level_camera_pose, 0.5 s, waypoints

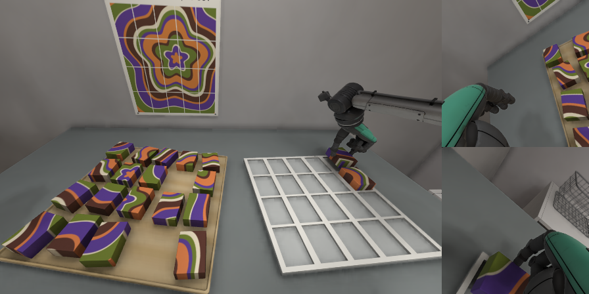R 434 320 454, 0 100 0, 99 0 11, 34, tips 16 13 124, 15 79 125, 6 45 62, -10 43 56, -22 42 51. L -440 161 190, 0 100 0, 18 0 -98, 96, tips 15 12 123, 21 -106 124, 4 -106 125, -13 -107 122, -28 -104 102. Base. Head -10 23. Camera 386, 2 56 83, 100 -3 0
R609580364500600500599500511034t500500500i500500500m500500500r500500500l500500500 L390540298500600500518500402096t500500500i500500500m500500500r500500500l500500500 B500500500 E500500

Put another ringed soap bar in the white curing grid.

R609586364500600500599500511019t501514498i501485498 L390540297
